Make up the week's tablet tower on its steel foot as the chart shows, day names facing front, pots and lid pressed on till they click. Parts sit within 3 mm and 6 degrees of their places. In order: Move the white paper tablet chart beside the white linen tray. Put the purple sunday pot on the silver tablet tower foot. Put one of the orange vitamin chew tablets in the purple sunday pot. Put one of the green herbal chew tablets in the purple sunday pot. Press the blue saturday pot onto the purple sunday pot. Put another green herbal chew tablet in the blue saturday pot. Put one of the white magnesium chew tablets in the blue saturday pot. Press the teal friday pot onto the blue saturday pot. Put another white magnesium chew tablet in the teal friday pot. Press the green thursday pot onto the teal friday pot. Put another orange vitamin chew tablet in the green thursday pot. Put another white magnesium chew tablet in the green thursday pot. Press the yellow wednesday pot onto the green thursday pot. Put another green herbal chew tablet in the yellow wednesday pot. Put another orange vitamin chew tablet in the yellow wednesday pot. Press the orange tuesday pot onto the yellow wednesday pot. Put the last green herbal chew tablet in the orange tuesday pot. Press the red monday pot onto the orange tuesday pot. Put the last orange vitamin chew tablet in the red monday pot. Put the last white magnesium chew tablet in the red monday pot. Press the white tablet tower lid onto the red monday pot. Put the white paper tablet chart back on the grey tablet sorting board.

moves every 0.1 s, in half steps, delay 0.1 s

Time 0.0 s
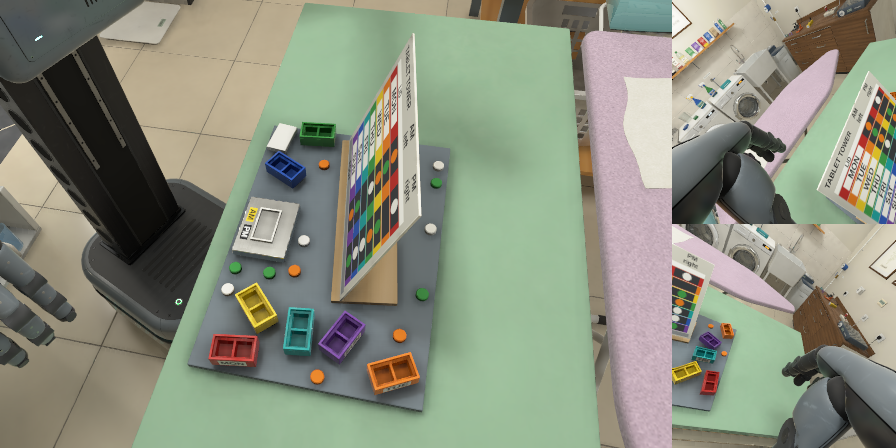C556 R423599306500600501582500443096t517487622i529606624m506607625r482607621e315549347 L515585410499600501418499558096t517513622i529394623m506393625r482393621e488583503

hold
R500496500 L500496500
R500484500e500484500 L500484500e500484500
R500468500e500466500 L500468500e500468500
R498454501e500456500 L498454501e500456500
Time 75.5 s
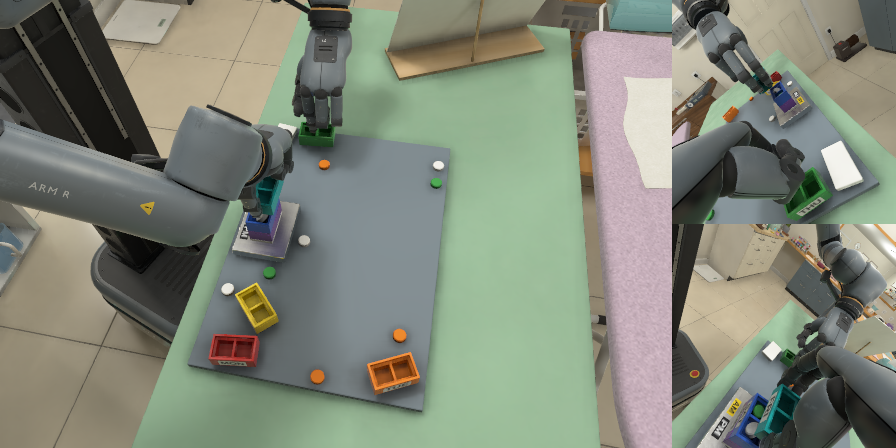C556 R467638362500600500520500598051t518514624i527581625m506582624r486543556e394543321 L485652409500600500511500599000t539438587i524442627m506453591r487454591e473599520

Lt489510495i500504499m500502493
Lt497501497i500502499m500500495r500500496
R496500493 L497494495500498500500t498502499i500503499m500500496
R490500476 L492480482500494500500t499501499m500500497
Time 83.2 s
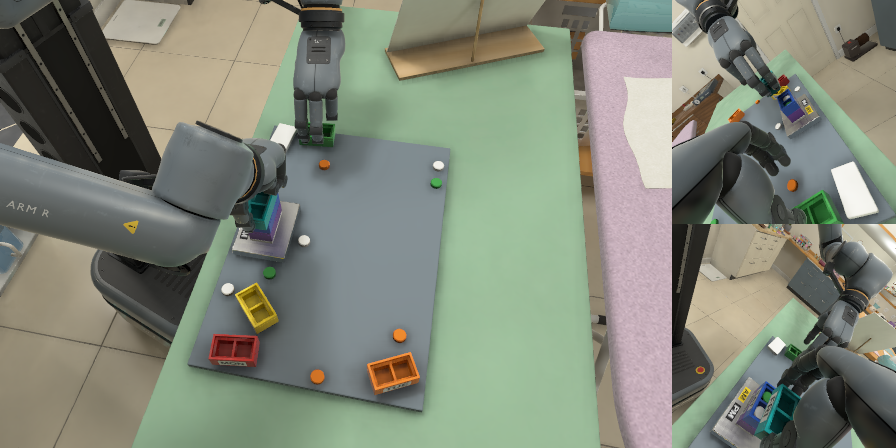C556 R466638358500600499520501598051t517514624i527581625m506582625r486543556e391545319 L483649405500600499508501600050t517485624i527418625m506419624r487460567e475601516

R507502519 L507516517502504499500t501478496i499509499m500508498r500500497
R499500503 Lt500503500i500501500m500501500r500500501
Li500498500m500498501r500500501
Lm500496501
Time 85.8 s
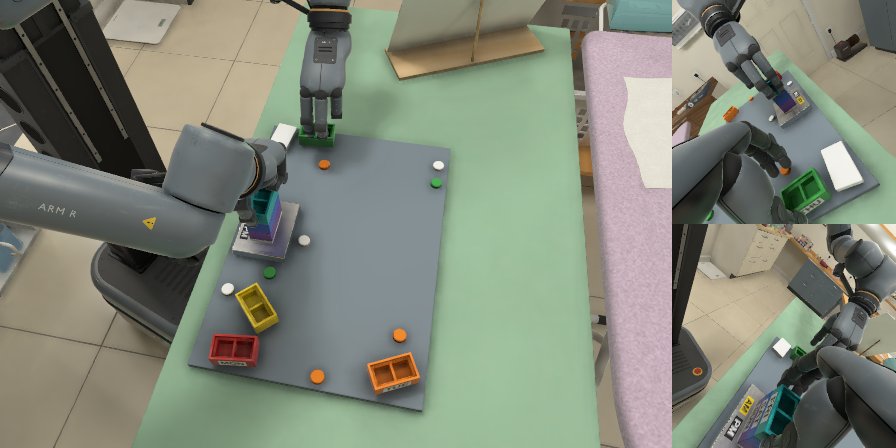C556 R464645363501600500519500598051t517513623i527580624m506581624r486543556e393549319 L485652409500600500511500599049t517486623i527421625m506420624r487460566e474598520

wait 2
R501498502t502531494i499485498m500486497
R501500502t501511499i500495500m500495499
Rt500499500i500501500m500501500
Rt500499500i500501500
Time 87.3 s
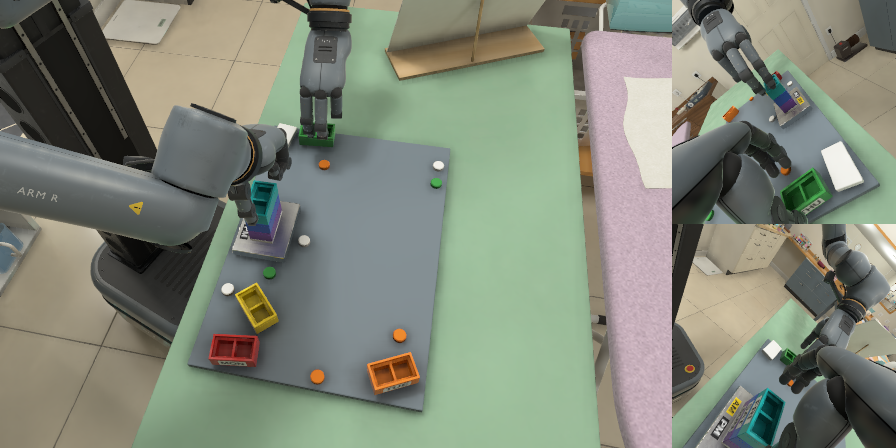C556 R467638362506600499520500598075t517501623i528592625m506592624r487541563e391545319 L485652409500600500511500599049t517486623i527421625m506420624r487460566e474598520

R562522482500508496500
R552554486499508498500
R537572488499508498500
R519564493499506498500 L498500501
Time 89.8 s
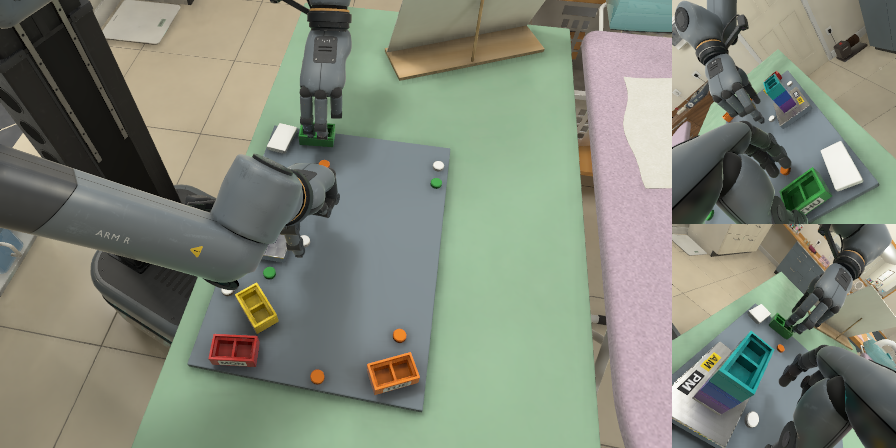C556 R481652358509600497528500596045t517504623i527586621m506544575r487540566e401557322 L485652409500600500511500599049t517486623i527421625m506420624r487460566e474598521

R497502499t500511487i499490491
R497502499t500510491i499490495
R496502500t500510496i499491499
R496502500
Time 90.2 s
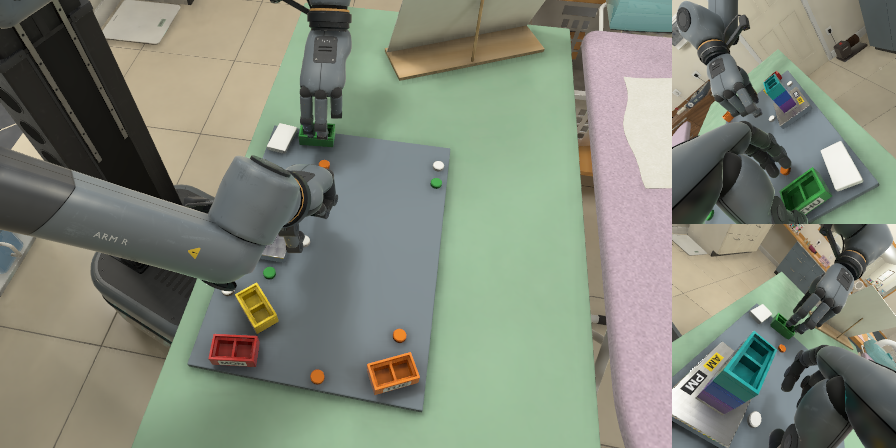C556 R481653358509600497528500596024t517518608i526572609m506544575r487540566e401557322 L485652409500600500511500599049t517486623i527421625m506420624r487460566e474598521

R496504500i500498500
R496506500
R497518499t500501500
R500532500t500499499i500498499
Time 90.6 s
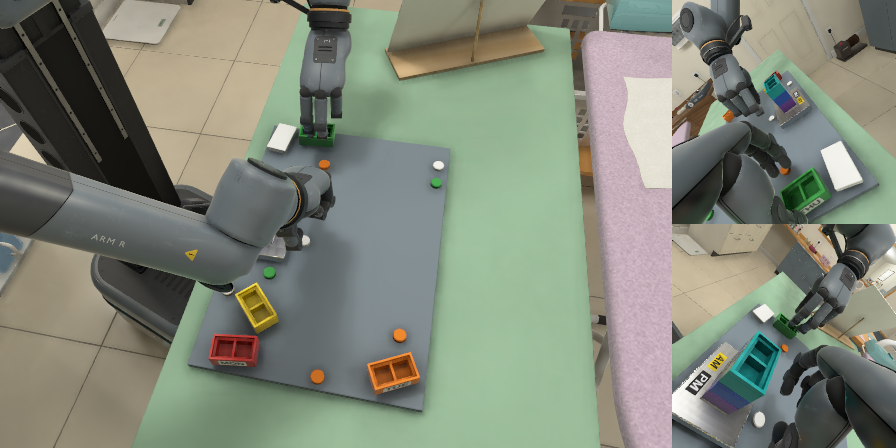C556 R480654358510600497528500596016t517523608i526568609m506544575r487540566e400558321 L485652409500600500511500599049t517486623i527421625m506420624r487460566e474598521

R500544500t500503499i499494498m500500498r500500499
R500546500t500501500i500499500m500500499r500500501
R500538500i500502501m500500501r500500501
R500526500m500500501
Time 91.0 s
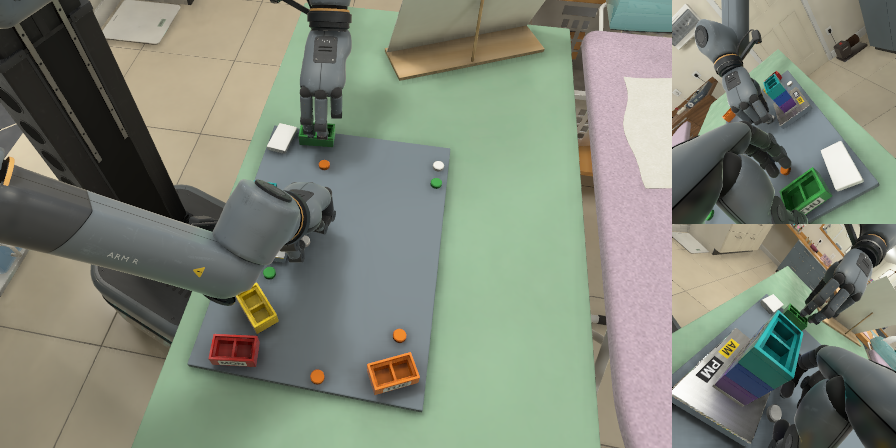C556 R480663358509600498528500596013t517525607i526565608m506544574r487540566e402564322 L485652409500600500511500599049t517486623i527421625m506420624r487460566e474598521

R500518500
R499514498
hold
Ri500501501
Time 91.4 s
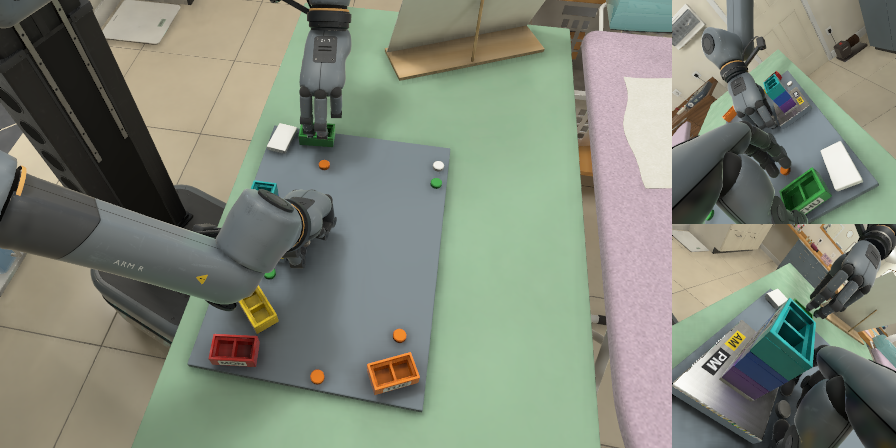C556 R480666358510600498528499596014t517524607i526567608m506544575r487540567e403567323 L485652409500600500511500599049t517486623i527421625m506420624r487460566e474598521

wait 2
Rt500505500i500496501
hold
Ri500496501
Rt500502500i500496501
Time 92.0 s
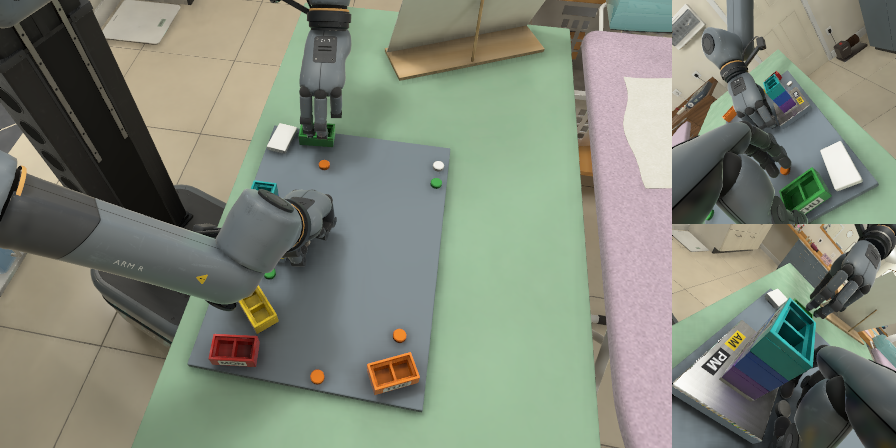C556 R480666358510600498528499596009t517528607i526564608m506544575r487540567e403567323 L485652409500600500511500599049t517486623i527421625m506420624r487460566e474598521

Ri500496501
Rt500502500i500496500
R499506498t500501500i500500501
Rt500500499i500499499m500500499r500500499
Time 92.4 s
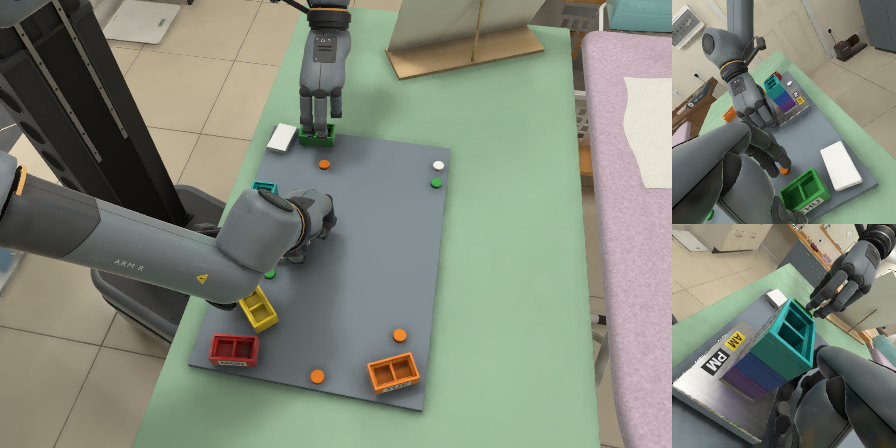C556 R480666358510600498528499596005t517530607i525560608m506544575r487540567e403567323 L485652409500600500511500599049t517486623i527421625m506420624r487460566e474598521

Rt500501499i500498499m500500497r500500497
Rt501502499i500497499
R499502498499500503500m500500497r500500497
R499494498498500504500t500502500i500498500m500500497r500500497
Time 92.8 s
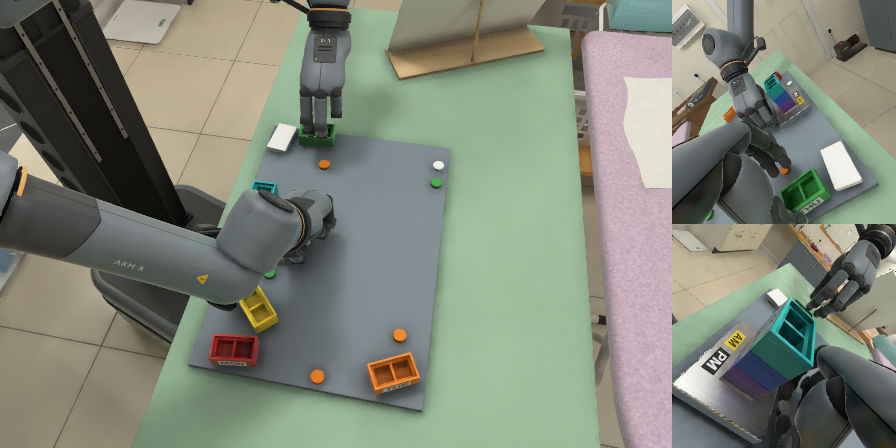C556 R480667358509600498528500596005t517530607i525560608m506544572r487540564e403567323 L485652409500600500511500599049t517486623i527421625m506420624r487460566e474598521

R500486500499500505500m500500497r500500497
R501478502t500503500i500497500m500500497
R499462503500500504500m500500497r500501498
R497442502499500505500
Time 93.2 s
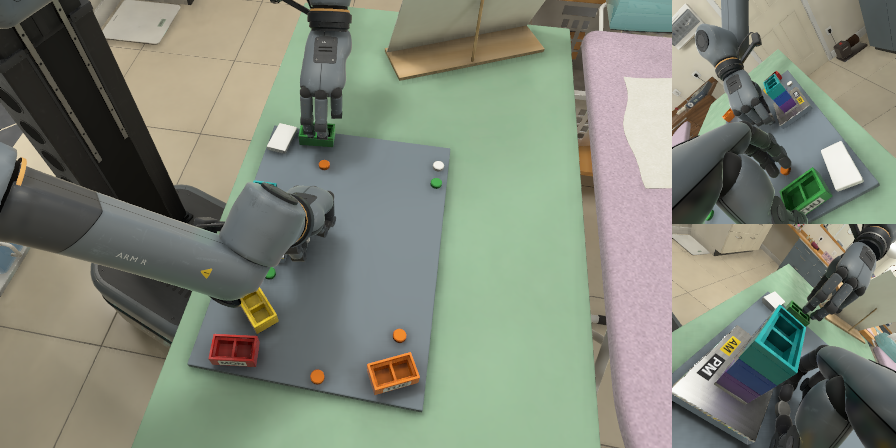C556 R480663358506600497528501596005t517530607i525559609m506544568r487540561e404565323 L485652409500600500511500599049t517486623i527421625m506420624r487460566e474598521

R494424501499500505500e494436497
R488410503499500505500t501504498i500496498
R477406504500500504500
R464412505
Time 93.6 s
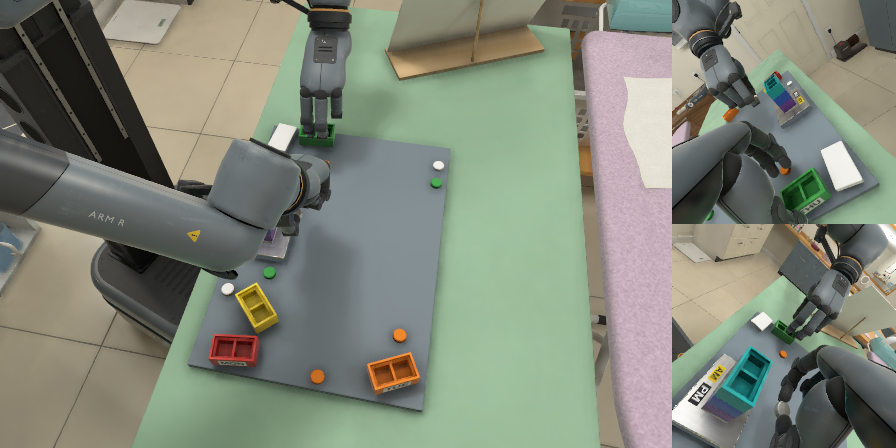C556 R478646358502600496528503596004t517531607i525559609m506544567r487541560e402552322 L485652409500600500511500599049t517486623i527421625m506420624r487460566e474598521

R456442505
R454482504
R463516503
R480532502
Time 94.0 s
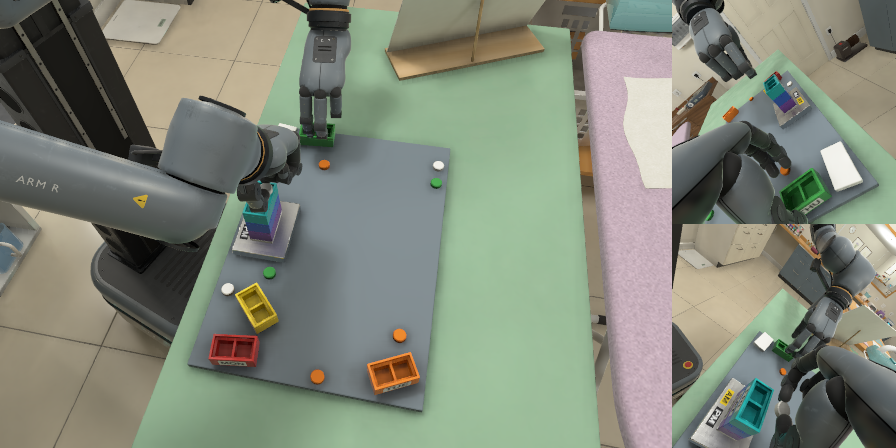C556 R468636359502600496528503596004t517531607i525559609m506544567r487541560e392542320 L485652409500600500511500599049t517486623i527421625m506420624r487460566e474598521

R493530500
R498516501
hold
hold
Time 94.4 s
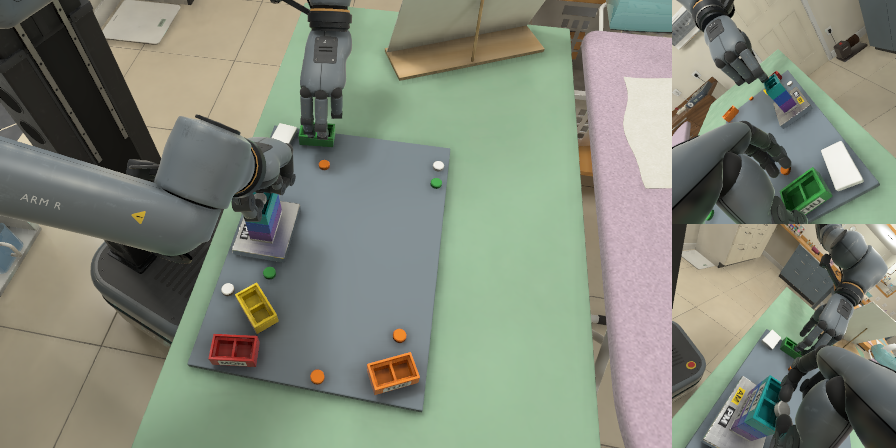C556 R467641359502600496528503596004t517531607i525559609m506544567r487541560e392545319 L485652409500600500511500599049t517486623i527421625m506420624r487460566e474598521

hold
R496502500 L494514501500502500500
R492506502 L490528503501504502500
R492510502 L492532502501504502500
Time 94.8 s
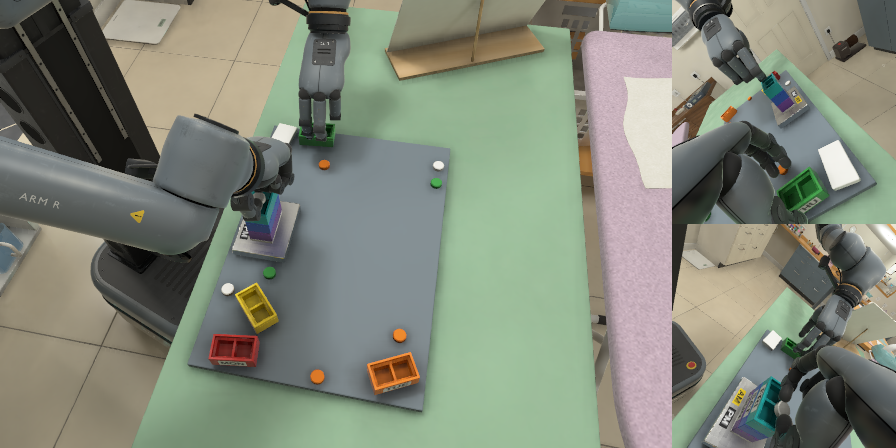C556 R466642360502600496528503596004t517531607i525559609m506544567r487541560e392545319 L484654409500600500512500599049t517486623i527421625m506420624r487460566e474598521

R494512501 L496528500
R498510501 L498522501500502500500
R500508500 L498516501
R500504500
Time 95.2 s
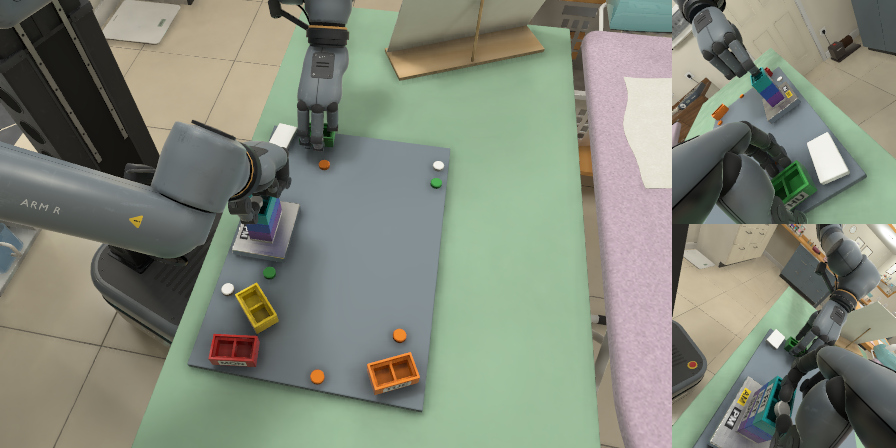C556 R465644360502600496528503596004t517531607i525559609m506544567r487541560e391546319 L483659409499600500514500599049t517486623i527421625m506420624r487460566e473600520

L500502500
hold
hold
Rt501502500 Lt500496500i500503500m500503500
Rt500501500i500499500 Lt500494500i500505500m500505500
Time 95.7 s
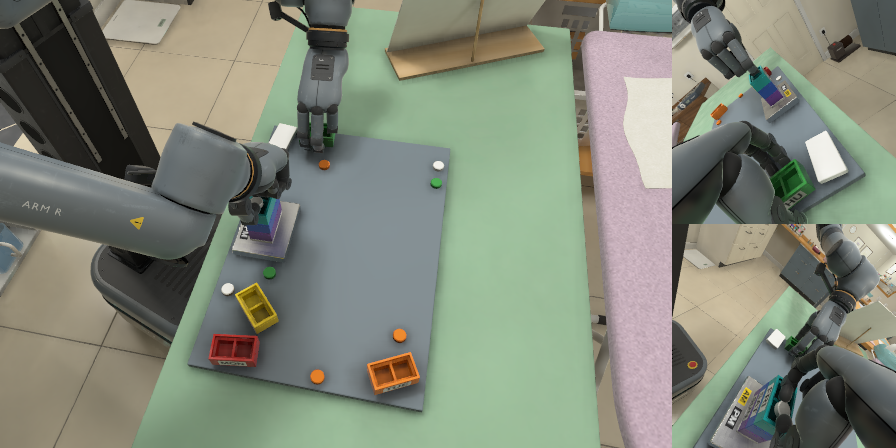C556 R465644360502600496528503596004t517531607i525559609m506544567r487541560e391546319 L483660409499600500514500599049t517486623i527421625m506420624r487460566e472601520

Rt500499500i500501500 Li500505500m500505500
Ri500502500 Lt500496500i500505500m500505500
Rt500498500i500502500 Lt500496500i500505500m500505500
Rt500493502i501508500m500500504r500499503 Li500505500m500505500
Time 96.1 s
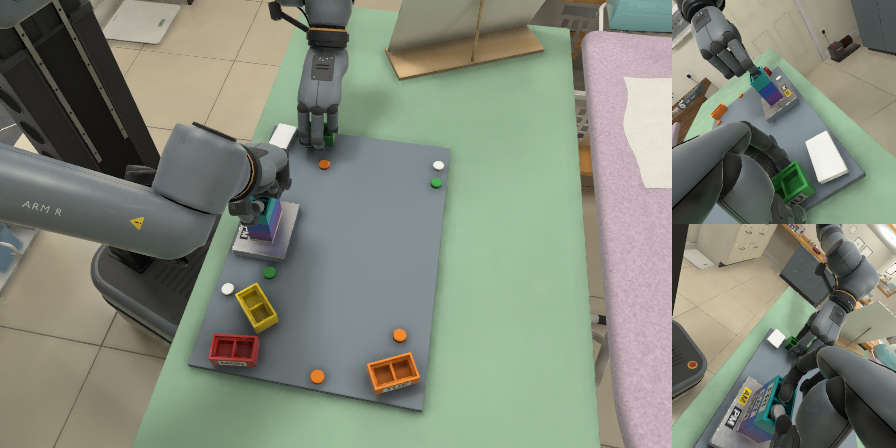C556 R465644360502600496528503596006t517530607i525560609m506544567r487541560e391546319 L483660409499600500514500599037t517480624i526427625m506427624r487460566e472601520

Rt500495501m500500505r500499505 Lt500496500i500505500m500505500
Rt500497500m500500506r500499505 Lt500501500i499505500m500505500
Rm500500504 Lt500498500i500501500m500501500
Rt500500499r500500502 Lt500494499i500501499m500501499r500500498
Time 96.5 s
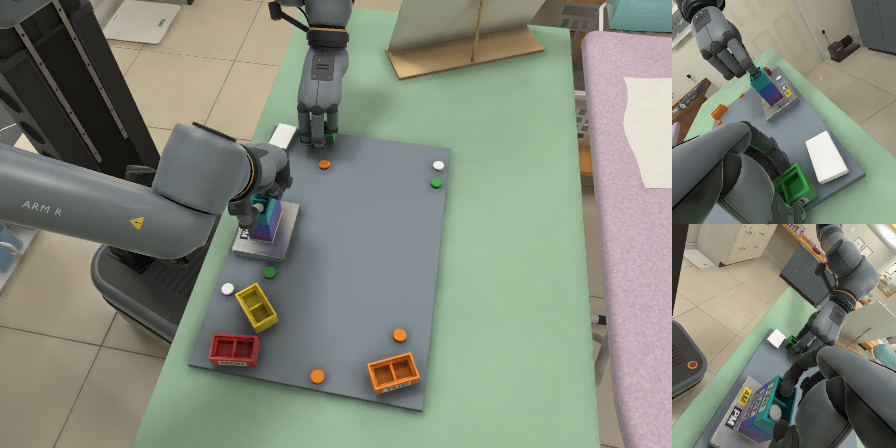C556 R465644360502600496528503596014t517525608i526568609m506544573r487540565e391546319 L483660409499600500514500599032t517480624i525432625m506432625r487460566e472601520

Lr500500497
Rm500500501 Lt501492499i500503499m500503499r500500497
R500498500 Lt501490498i500506499m500505499r500500497
R500492500 L500494500t502479495i499511498m500511497
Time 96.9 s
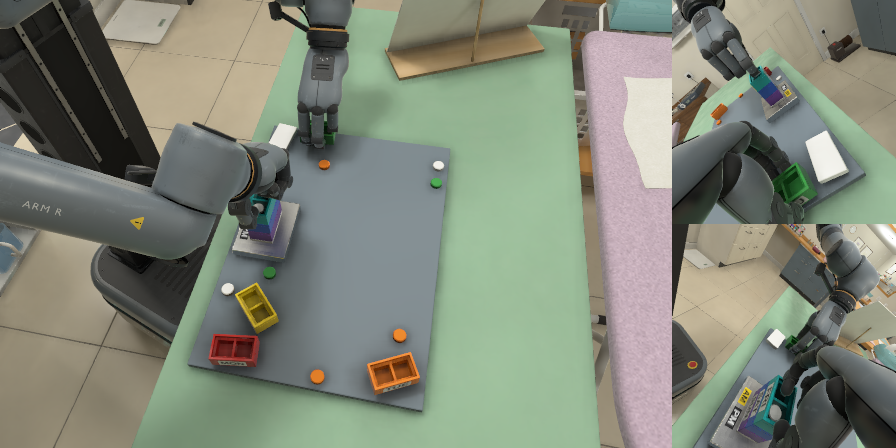C556 R465644360502600496528503596014t517525607i526568609m506544574r487540566e391546319 L483660409499600500514500599030t517477624i526431624m506431625r487460563e472601520

R499482498501500497500 L499486498t503467488i499518495m500516493r500500497
R501470490500504496500 L497478495t504462485i498520494m500518492
R506464478500510496500 L494472490500498500500t505462485m500519492r500500497
R516468451500524496500 L490462478500482500500
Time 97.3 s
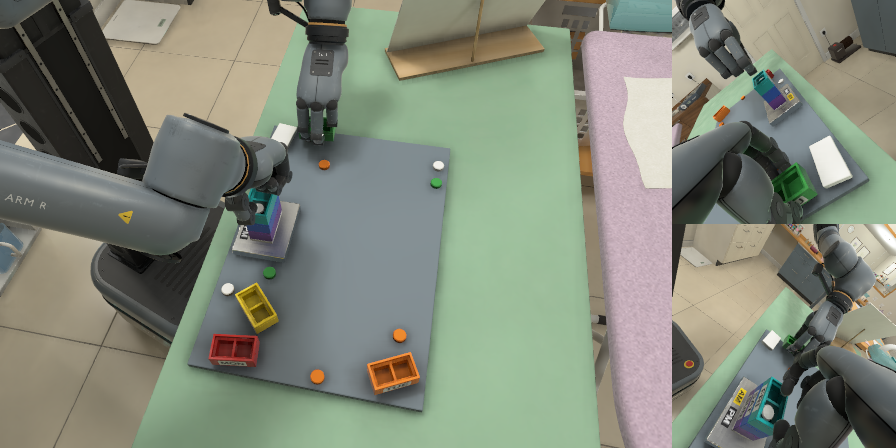C556 R466639358504600496530503595014t517525607i526568609m506544575r487540566e389544319 L483657409499600500513500599028t516476623i525432625m506432624r487460560e473600520

R525480425500540496500 L487456466500464500500r500499498
R531500407500550496500 L485456458500452500500
R533520402501552495500 L482460453500444500500
R532532400500554496500 L481464451500442500500r500499499
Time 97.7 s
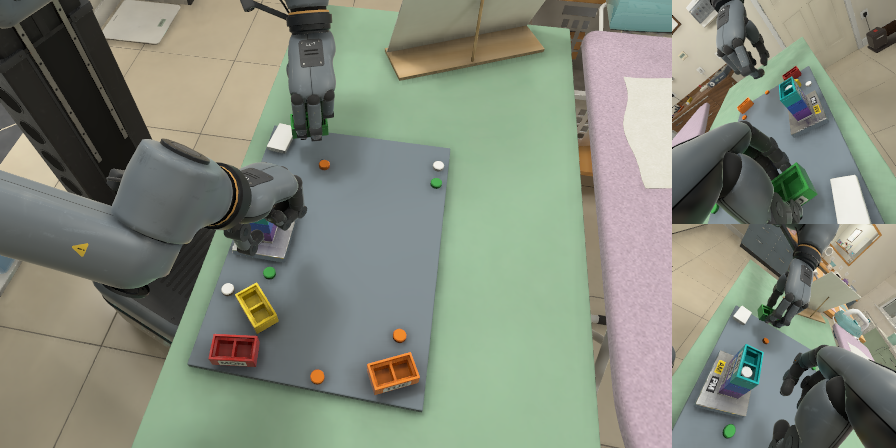C556 R472637342505600494557502582014t517525607i526568609m506544575r487540566e384543317 L480648401499600500485500599027t516476623i525432625m506432624r487459558e472605516

R534538404498554497500 L480466449499442498500
R533544406498554497500 L478468448501442497500
R532546409499554498500 L478470448502442499500
R531548410499554498500 L477472446500442500500
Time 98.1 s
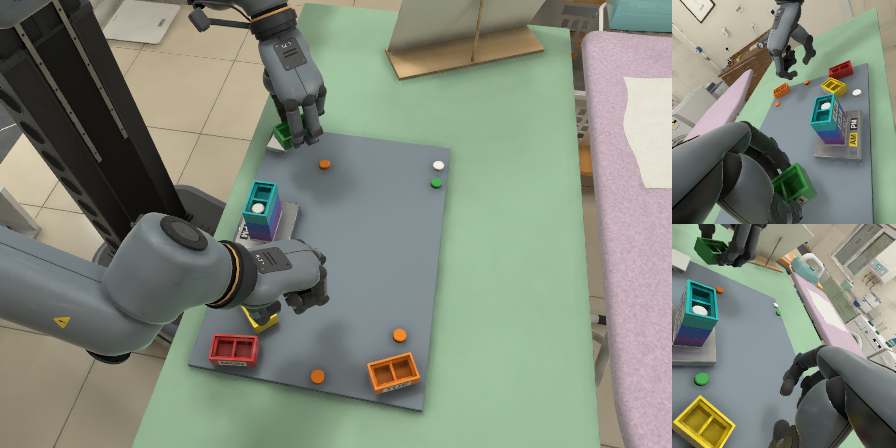C556 R479646321504600492585500552014t517525607i526568609m506544575r487540566e384549316 L475640390499600500445499583027t516476623i525432625m506432624r487458557e468617500

R530548417499548498500 L476474444500442500500
R524538437499534498500 L476476444502442499500
R515526459497518499500 L475478443502442499500
R508512482 L475480443502442499500
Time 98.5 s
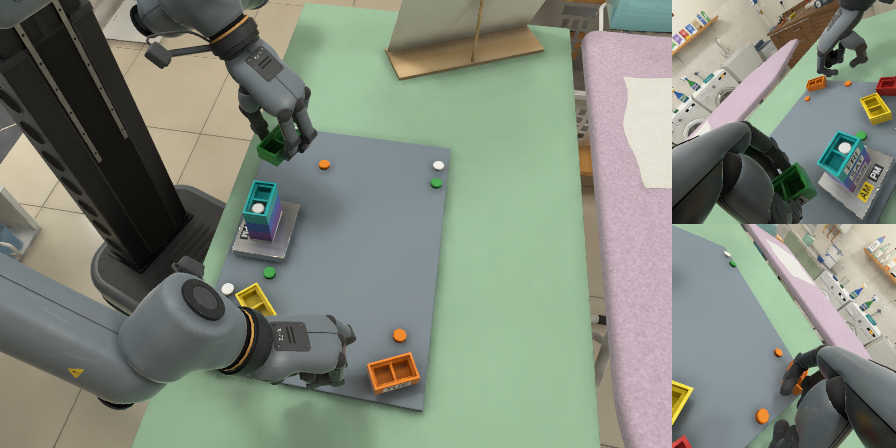C556 R484655305502600491597500524014t517525607i526568609m506544575r487540566e389556317 L471635378499600500414499551027t516476623i525432625m506432624r487458557e464623476

R501504495 L476484444502446499500
L479494452500464500500
L483502463500482500500
R502500503500500500500 L492502482
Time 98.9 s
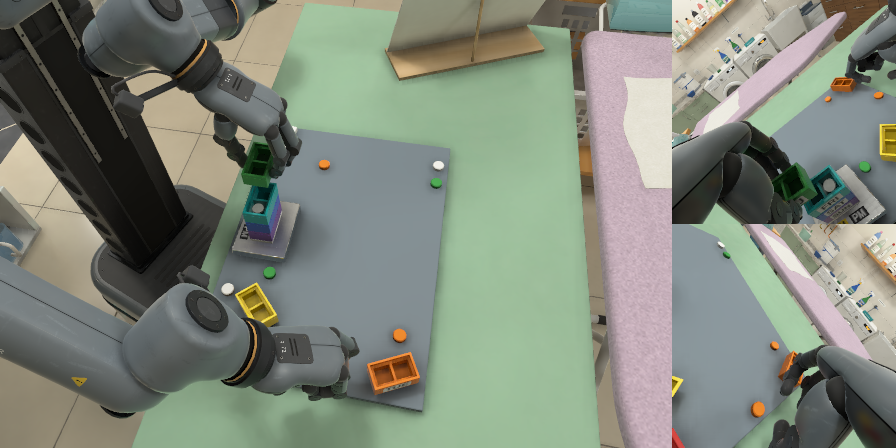C556 R485656303502600490597501523014t517525607i526568609m506544575r487540566e390558317 L466632367499600501402499520027t516476623i525432625m506432624r487458557e456621454

hold
L500500500499500498500
R500498500
L500500500
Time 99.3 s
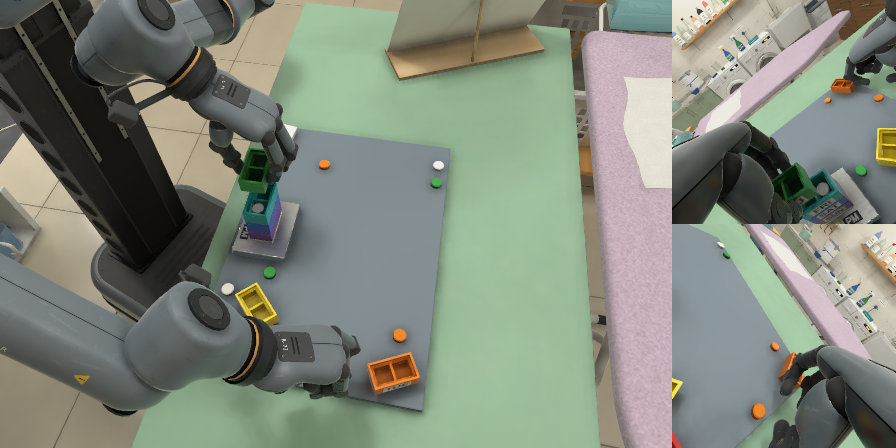C556 R485656304502600490597501523014t517525607i526568609m506544575r487540566e391558317 L465632365500600500402500519027t516476623i525432625m506432624r487458557e455621451

hold
hold
R500520507 L500506488498502501500
R501542513 L499512479498504501500
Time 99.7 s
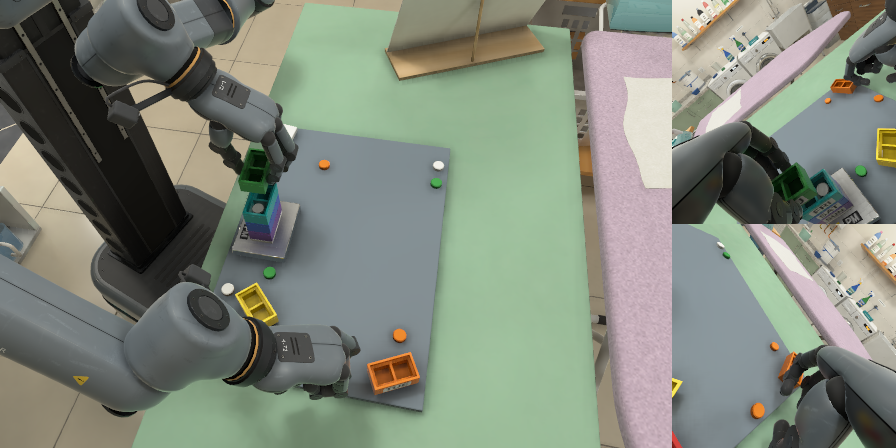C556 R485656304502600490597500523014t517525607i526568609m506544575r487540566e391558317 L466633365500600500402500519027t516476623i525432625m506432624r487458557e455621451

R502548511 L498516480e505496492
R503540505 L498520485498502501500t507462484i498520493r500499499
R499530503 L500518493
R499518503 L500516500
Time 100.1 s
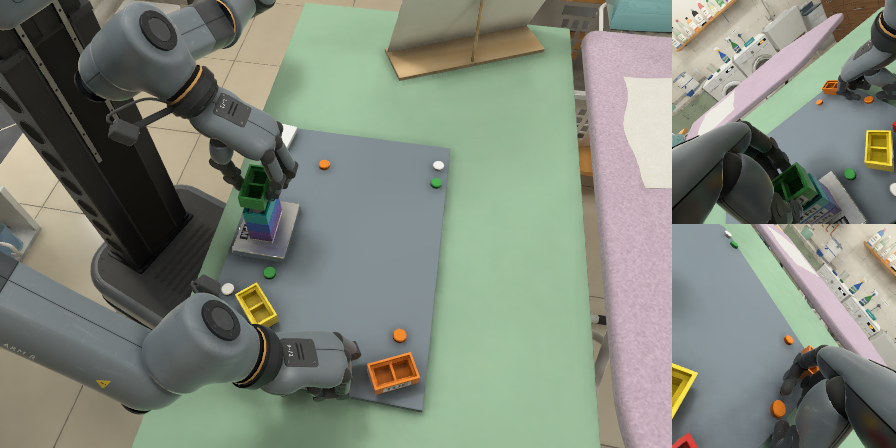C556 R485666306502600491597501523014t517525607i526568609m506544575r487540566e392565318 L465637361499600499402500521027t517476623i525432625m506432624r486457556e455620450

L499514503
R498506501 L498514501
L500518500t505463485
Ri500502501 L500524500
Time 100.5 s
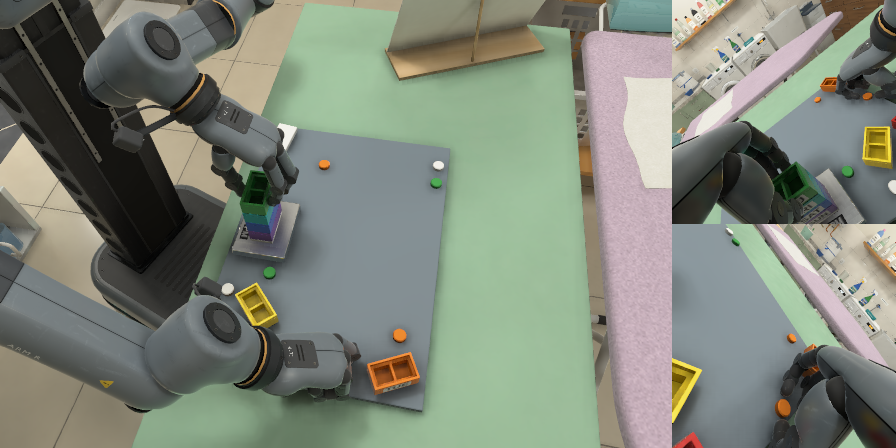C556 R486667306502600490597500523014t517525607i526567608m506544575r487540566e392567318 L465639361500600499402500521027t518475623i525431625m506432624r486457556e455621451

L500528500
L500532500503500501500t504463485m500518493
L500532500
hold
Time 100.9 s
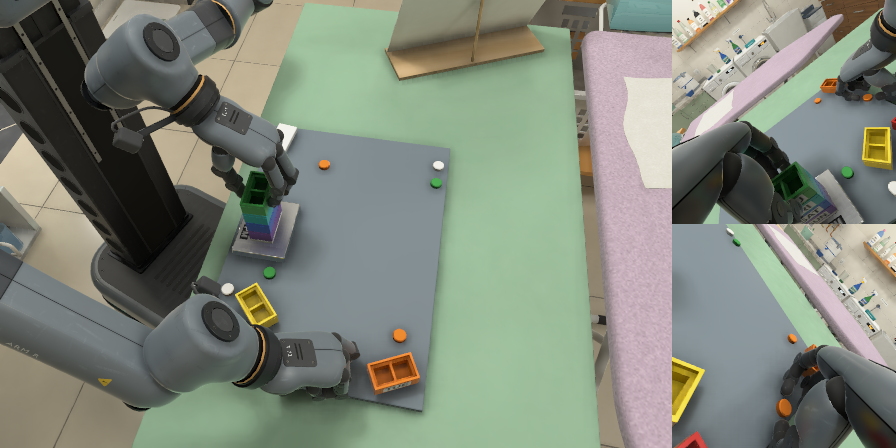C556 R485667306502600490597500523014t517525607i526568608m506544575r487540566e392567318 L465640361501600497402501521027t517476623i525432624m506432624r486457556e455621452

hold
L500518500501500502500
L500508500
Ri500502502 L500502500
L500498500
L500498500500500500500
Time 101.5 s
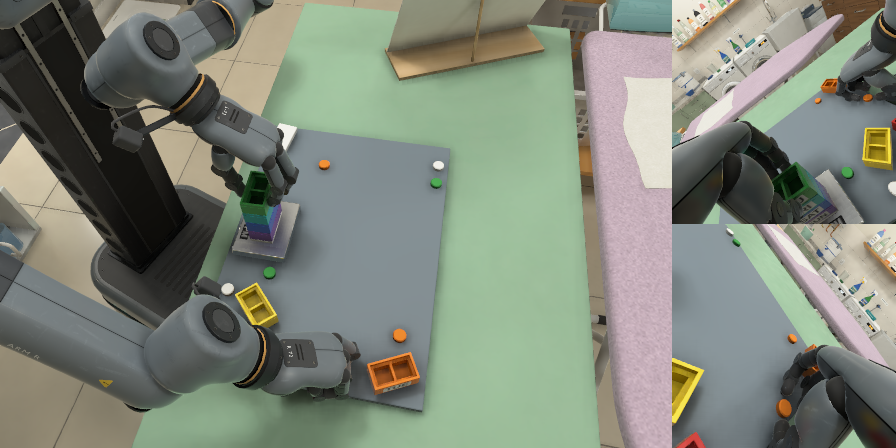C556 R485667306502600491597500523014t517525607i526567608m506544575r487540566e392567318 L465639361500600498402501521027t517475623i525432624m506432624r486457556e454622452

R499504498
L500498500
hold
Rt500503500i500499501 Lt503471491i499515496m500514495
Rt500505500i499496501 L500500500t501490498i500505499m500505499
L500502500t500501500i500499500m500499500
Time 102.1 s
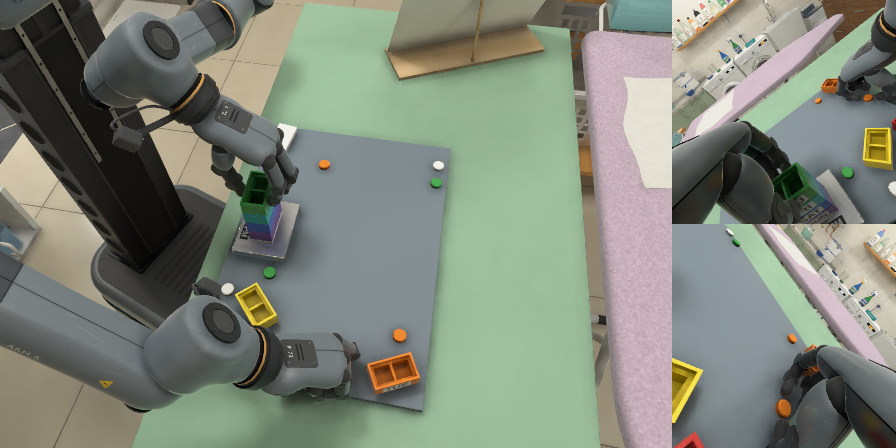C556 R486667306502600491597500523013t517526607i526567608m506544575r487540566e392567318 L465639361500600498402501521028t517476623i526431625m506432625r486457556e454621452

Ri499496500 L500502500501500502500t500501500i500499500
R497504499500500500500t500502500i499495500 Lt500501500i500498500m500498500
L500502500t500501500i500498500m500498500
Rt500502500i499496500 L500500500t500506500i500495500m500495500r500501502
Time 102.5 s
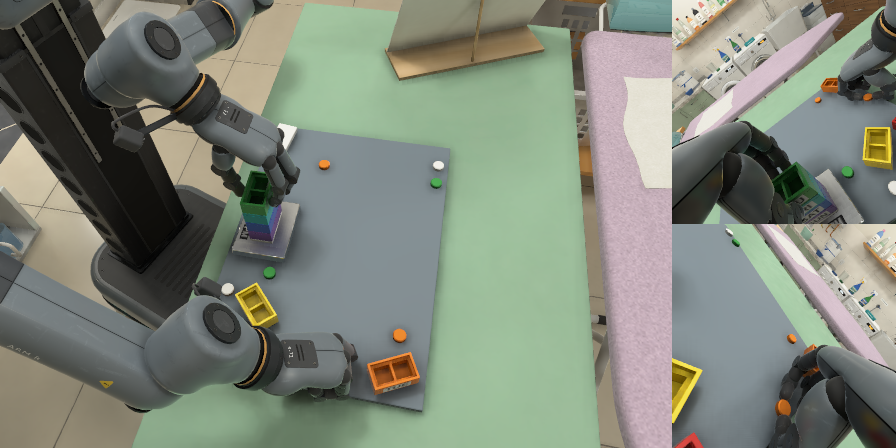C556 R486667306502600491597500523006t517530607i525561608m506544575r487540566e392567318 L465639361500600498402500521033t517478624i526429625m506429625r486457556e454621452

Rt500499500i500500499 L500494500502500499500t500510500i501491500m500491500r500501505
Rt501500499i500499499m500500497r500500497 L500484500t500507500i501493500m500493500r500501505
L502472499504500500500i500497500r500501505
Rt501502500i500497500m500500497r500500497 L505458501504504500500r500501505e513482483
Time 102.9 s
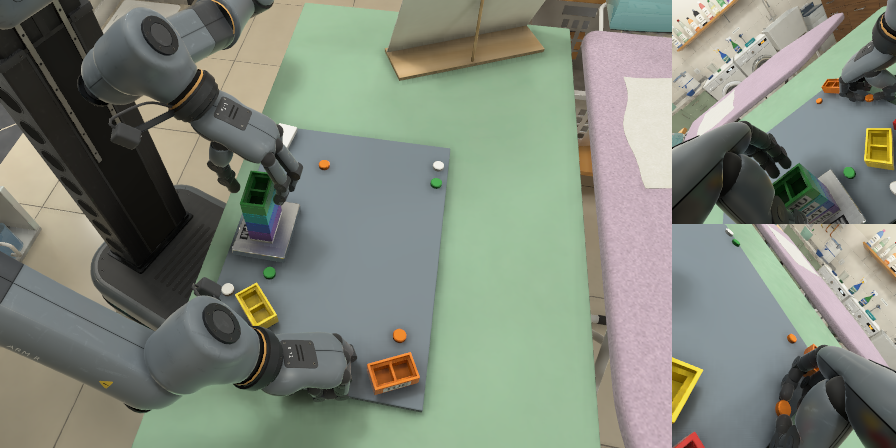C556 R485667306502600491597500523006t517530607i525560608m506544573r487540565e392567318 L465637361500600499402500521049t517486624i527421625m506421625r487458561e454621451

R500496500501500502500m500500497r500500497 L517440506504510500500r500501504e526478489
R500488500t500502500m500500497 L531426514504518500500r500501503e514488492
R501478502504500502500t500503499i500497499m500500497r500501498 L554434524506522499500t500499500e514496508
R497466506t500503499i500498499 L573454534505524497500e547486533
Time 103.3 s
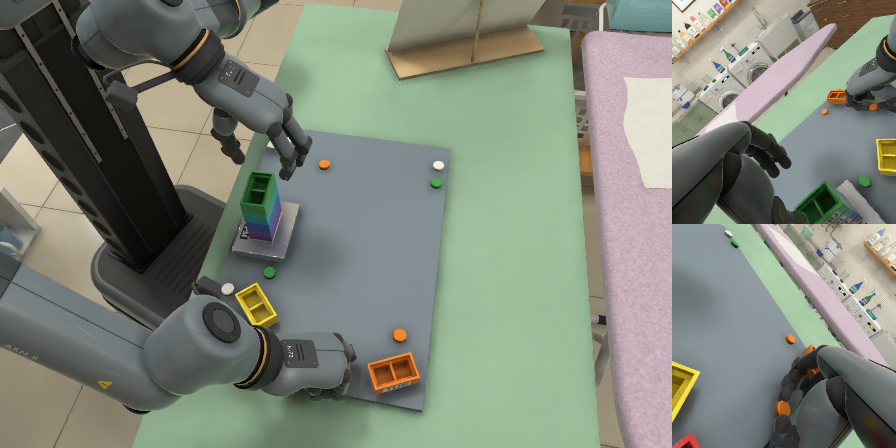C556 R485665306501600492597501523005t517530607i525559609m506544569r487540561e392566318 L470623363500600503405500530050t517487624i526421625m506421625r487460566e458618449

R493446520504496502500 L586482540503526498500e576476562
R488430535502492503500 L591506544503526498500e568482576
R484420551502486503500 L591524544503526498500e546492578
R478420564504484502500 L588534543503526498500
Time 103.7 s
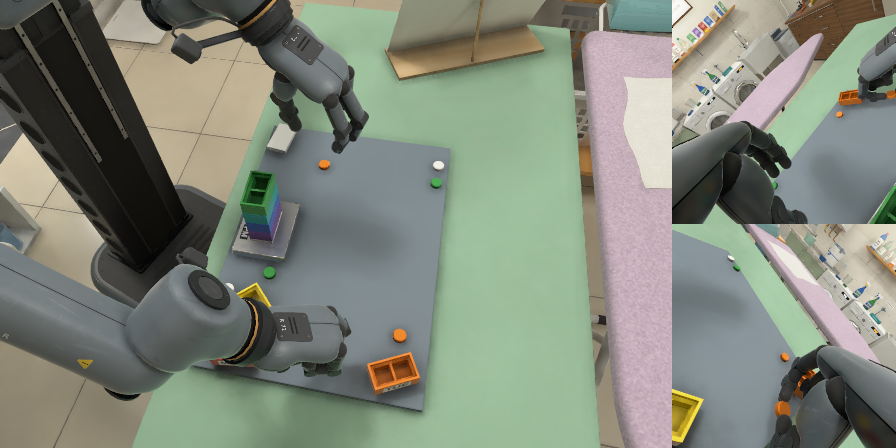C556 R483653311500600493596502527005t517530607i525559609m506544568r487541560e390556317 L489621372503600506412500548049t517486624i526421625m506421625r487460566e470614460

R472426575505482504500 L584540541503526498500
R469432581505482504500 L582546537502526499500
R470440587502482503500i500497499 L582552537500526500500
R469448593502482503500t501503499e475456508 L581556538499524498500
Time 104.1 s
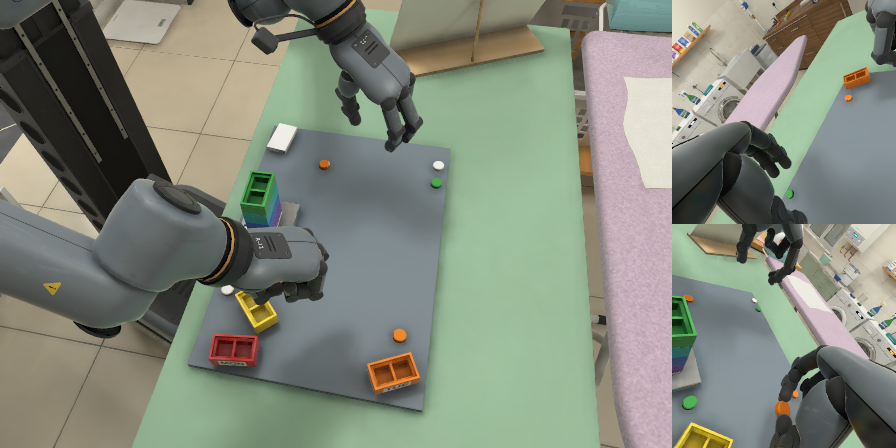C556 R477637327499600496592503539005t517530607i525559609m506544568r487541560e385541318 L508631380505600508424499565049t517486624i526421625m506420625r487460566e475614475

R466458596501482502500e472472503 L579558539499524498500
R462470597503482501500t501504499m500500499e475484501 L577560536500526500500
R466492592503484501500r500501499e488494500 L573560534500526500500
R470514580501486502500e505500501 L568560532499522498500
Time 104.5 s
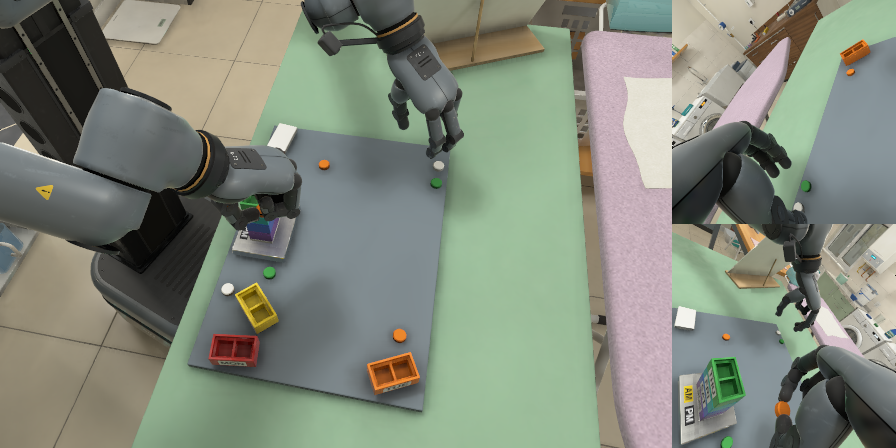C556 R470629348499600496586503551004t517530607i525559609m506544567r487541560e379533319 L525643388506600507437499578049t517486624i526421625m506420625r487460566e477612487

R482530552501490502500 L554548524497514499500
R492536526t501503499 L536532518
R496524509t500502499 L517516509
Rm500500501r500499501
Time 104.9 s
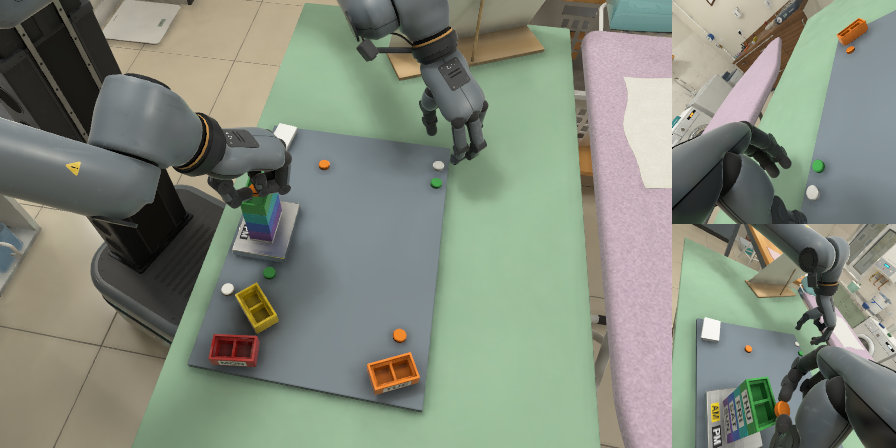C556 R466636358498600496583504556004t517530607i525559609m506544567r487542560e381534319 L535652393507600505445500583049t517486624i526421625m506420625r487460566e478610491

hold
Ri500498499
hold
Lt500503501i501496501m500504498
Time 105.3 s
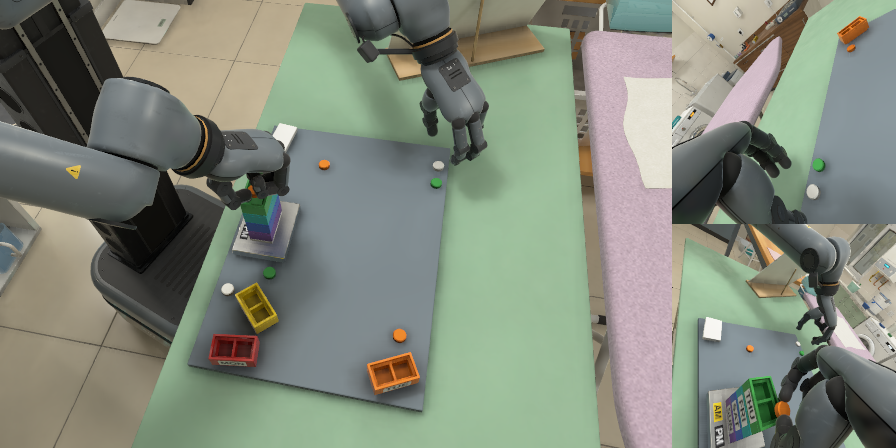C556 R466636358499600496583503556005t517530607i525559609m506544568r487541560e382535319 L535652393507600505444500583049t517486624i526421625m506420625r487460566e477611491

Lt500511501i501487501m500521488
L500500500t500520500i502480500m500533469
Lt500522498i502480498m500527460
R500500500 Lt500516497m500514469
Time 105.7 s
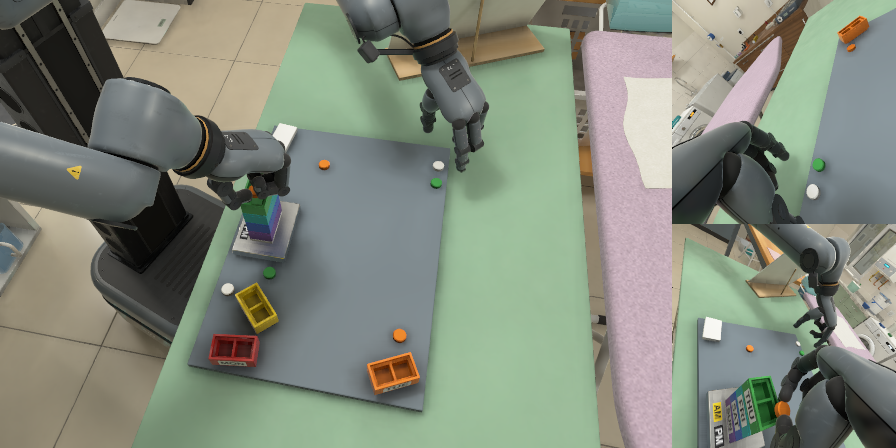C556 R466636358499600496583503556005t517530607i525559609m506544568r487541560e382535319 L535652393507600505444500583059t517502625i528403626m506449602r487460566e477611491

Lt500508498m500501484
Lm500501492
Li500499500
Lt500498501i500502501
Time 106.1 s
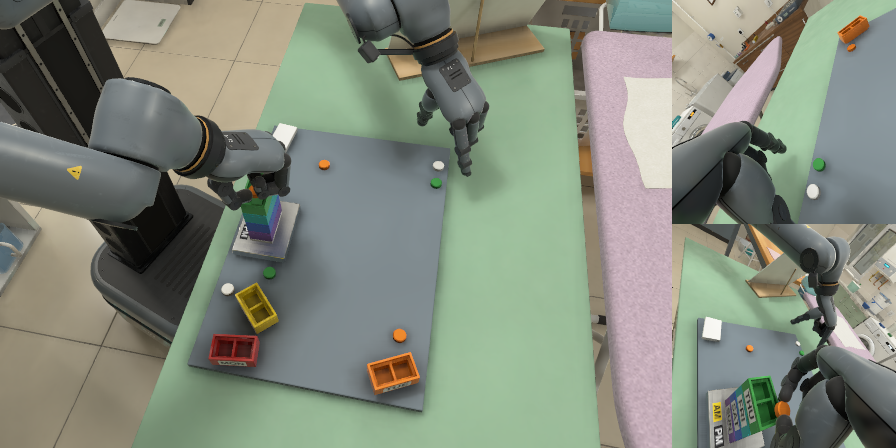C556 R466636357499600496583503556005t517530607i525559609m506544568r487541560e382535319 L535652393507600505444500583071t517513622i529395624m506456577r487460566e477611491

R496504505 L499500498t500492502i499508501m500500499
R493508509 L499502498t500489502i499512501
R495510508 L499502498502502499500t500487501i499512499
R497512506 L498502497i499511493
